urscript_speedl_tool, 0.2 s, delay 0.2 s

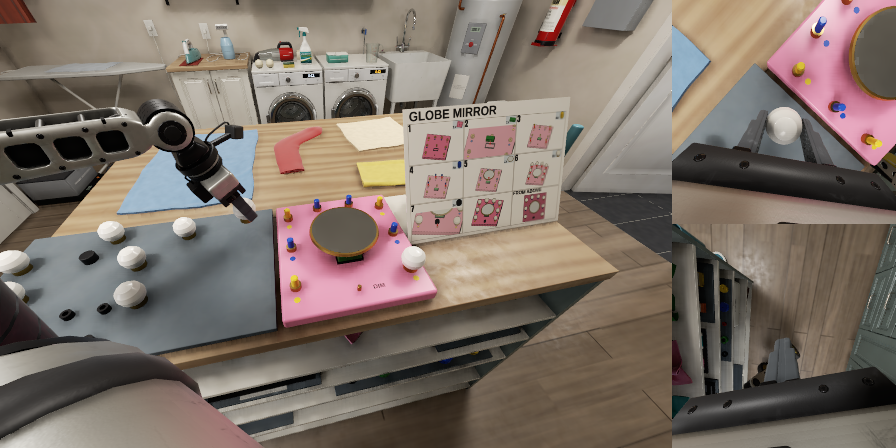R 462 338 -67, 15 98 10, 53 0 -85, 0. L -195 342 416, 25 94 23, 67 0 -74, 45. Base. Head 28 43. Camera 1350, 0 68 73, 100 0 0

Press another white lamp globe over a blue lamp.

speedl(in_tool([0.000, 0.000, 0.000, 0.00, 0.00, 0.00]), a=5) # right
rq_move(255) # right
speedl(in_tool([0.170, 0.160, 0.045, 0.00, 0.00, 0.00]), a=5) # left
rq_move(174) # left
set_base([0.000, 0.000, 0.00])
set_head([0.00, 0.00])
